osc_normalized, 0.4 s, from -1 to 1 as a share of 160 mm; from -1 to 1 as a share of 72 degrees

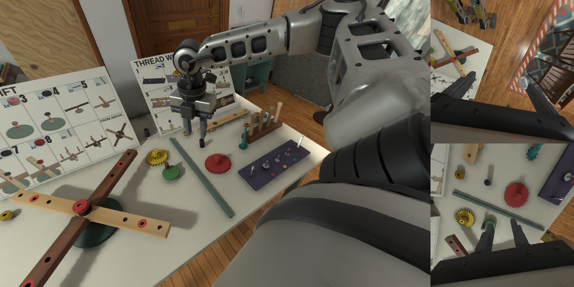R 427 -306 158, 0 0 -100, -89 -45 -1, 36. L 340 406 546, 0 0 -100, 0 100 0, 110. Base. Head -45 44. Camera 98 -58 501, 51 -51 -69, -71 -71 0

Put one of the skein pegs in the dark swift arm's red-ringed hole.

[-0.091, -0.603, 0.037, 0.001, 0.001, 0.073, 0.35, 0.000, 0.000, 0.000, 0.000, 0.000, 0.000, -1.00, 0.000, 0.000, 0.000, 0.000, 0.000]
